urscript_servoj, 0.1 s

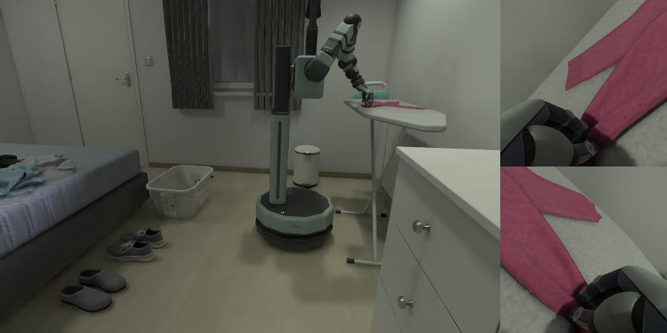R joints 147 -14 56 129 59 -10 73, 377 -51 892, 1 1 -100, 82 -57 0, 0, tips 14 44 102, 18 58 105, 3 54 105, -11 51 102. L joints 136 43 44 134 61 22 2, 450 227 892, 1 0 -100, -99 -17 -1, 0, tips 14 -42 103, 17 -56 105, 3 -53 105, -11 -52 102. Torso joints 652. Base. Camera -96 -1746 1066, -11 94 -32, 99 11 0
servoj([2.5570, -0.2492, 0.9798, 2.2535, 1.0232, -0.1749, 1.2668]) # right
rq_move(255) # right
set_thumb([0.014, 0.044, 0.102]) # right
set_index([0.018, 0.058, 0.105]) # right
set_middle([0.003, 0.054, 0.105]) # right
set_ring([-0.011, 0.051, 0.102]) # right
servoj([2.3800, 0.7545, 0.7667, 2.3384, 1.0641, 0.3806, 0.0276]) # left
rq_move(255) # left
set_thumb([0.014, -0.042, 0.103]) # left
set_index([0.017, -0.056, 0.105]) # left
set_middle([0.003, -0.053, 0.105]) # left
set_ring([-0.011, -0.052, 0.102]) # left
set_torso([0.652])
set_base([0.000, 0.000, 0.0000])

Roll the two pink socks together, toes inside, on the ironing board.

servoj([2.5528, -0.2508, 0.9791, 2.2525, 1.0193, -0.1745, 1.2671]) # right
set_thumb([0.014, 0.053, 0.097]) # right
set_index([0.018, 0.052, 0.103]) # right
set_middle([0.003, 0.050, 0.104]) # right
set_ring([-0.011, 0.052, 0.102]) # right
servoj([2.3752, 0.7563, 0.7643, 2.3379, 1.0610, 0.3804, 0.0248]) # left
set_thumb([0.015, -0.054, 0.097]) # left
set_index([0.017, -0.051, 0.103]) # left
set_middle([0.004, -0.049, 0.104]) # left
set_ring([-0.011, -0.051, 0.102]) # left
set_base([0.000, 0.000, 0.0001])
